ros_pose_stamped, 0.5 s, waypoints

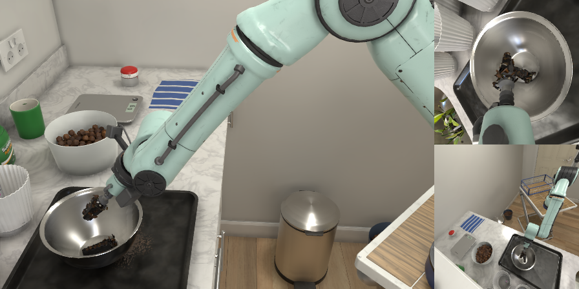R 678 -597 126, 44 -47 -76, -90 -24 -37, 0. Camera 890 -21 647, -55 -62 -56, -75 66 0
pose: {position: {x: 0.6777, y: -0.5974, z: 0.1259}, orientation: {x: 0.710, y: -0.614, z: 0.342, w: 0.033}}
gripper: {position: 0.0000}

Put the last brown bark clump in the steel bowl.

pose: {position: {x: 0.6816, y: -0.6144, z: 0.0754}, orientation: {x: 0.736, y: -0.643, z: 0.208, w: 0.024}}
